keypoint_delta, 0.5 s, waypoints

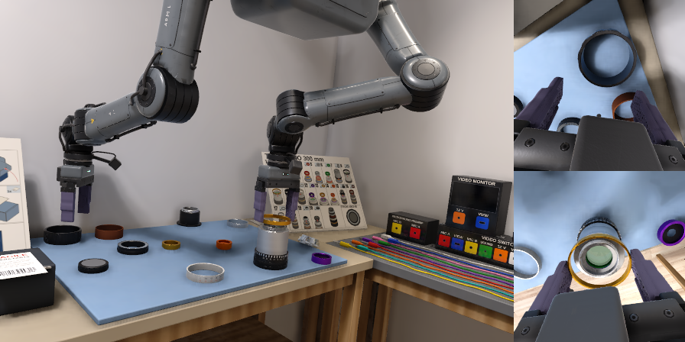R 64 200 974, 0 100 0, 86 0 51, 81. L -436 245 1006, 0 100 0, -6 0 100, 94. Base. Camera 334, 1 10 100, 100 -9 0

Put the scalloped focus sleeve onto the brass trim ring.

R501502499510500508488500495 L471523502498501499498501499 B500500500
